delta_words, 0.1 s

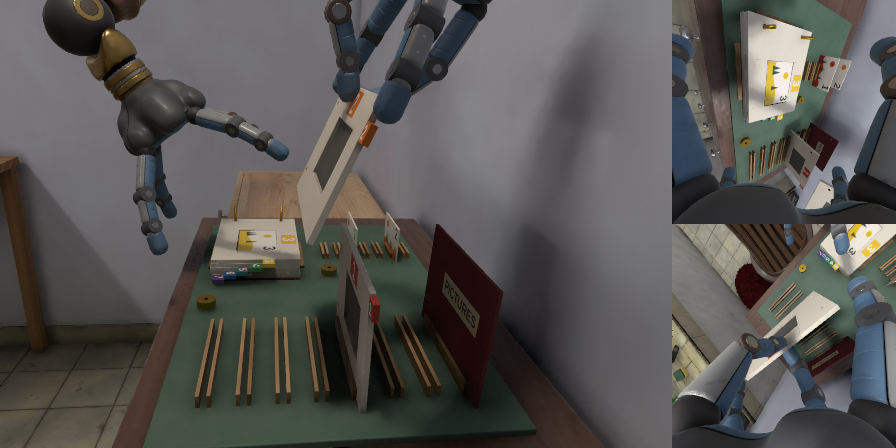R 25 34 463, -42 91 -6, 90 42 12, 0, tips 0 -9 178, 116 0 177, 0 10 178, -116 0 177. L -157 206 690, 61 79 8, 36 -36 86, 195, tips 0 134 163, 137 0 162, 0 -137 162, -137 0 162. Base. Camera 1217, 2 34 94, 100 -5 0

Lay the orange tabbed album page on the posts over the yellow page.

R right 0 tipaway 0t500520487i500500500m500471479r500500500 L right 0t500503496i501500499m500499499r499500499 B500500500
